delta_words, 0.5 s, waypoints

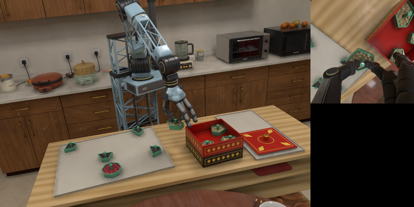R 51 595 1186, 5 100 -3, 81 -6 -58, 8, tips 0 -17 175, 30 95 176, 0 14 178, -30 95 176. Base. Camera 782, -3 39 92, 100 9 0

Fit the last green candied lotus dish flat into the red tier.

R right 108 down 10 away 4 ccw 6 close 8t500507497i500500500m500487495r500500500 B500500500
